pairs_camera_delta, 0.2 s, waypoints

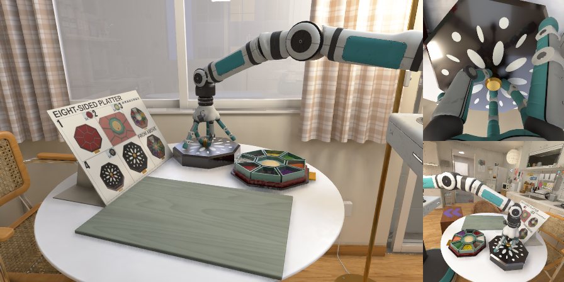R -19 3 1133, 2 95 30, -44 -26 86, 24, tips 0 -18 146, 105 -34 136, 12 17 147, -13 17 147, -104 -34 137. Base. Camera 1138, -2 -95 -30

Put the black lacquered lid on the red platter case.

position x=+0 y=-15 z=-5 grip=-15 thumb thumb_x=+0 thumb_y=+21 thumb_z=-13 index index_x=-4 index_y=+2 index_z=+4 middle middle_x=-11 middle_y=-15 middle_z=-11 ring ring_x=+12 ring_y=-17 ring_z=-11 little little_x=+3 little_y=+1 little_z=+2 | base forward=+0 left=+0 turn_left=+0.0
